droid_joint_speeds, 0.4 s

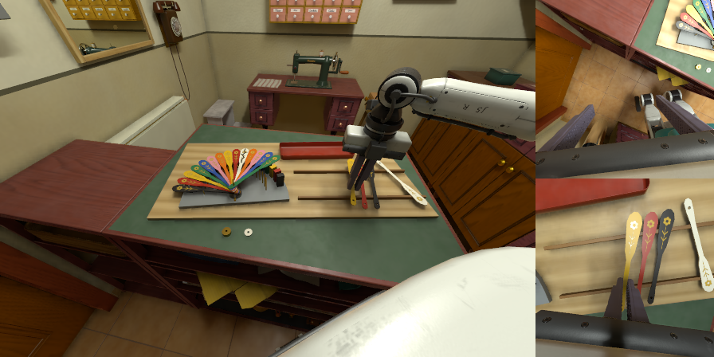R joints 114 81 -110 113 -85 92 -108, 379 -405 53, 0 0 -100, -65 -76 0, 8. L joints -17 133 41 98 -46 99 -147, 381 308 291, 0 0 -100, 0 -100 0, 128. Torso joints 317. Base. Head -24 44. Camera 145 -34 430, 66 -29 -69, -41 -91 0

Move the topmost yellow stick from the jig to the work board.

[-0.07, 0.04, -0.03, 0.01, -0.05, -0.08, -0.05, 0.82, 0.00, 0.00, 0.00, 0.00, 0.00, 0.00, 0.00, 0.00, 0.000, 0.000, 0.000, 0.000, 0.00, 0.00]
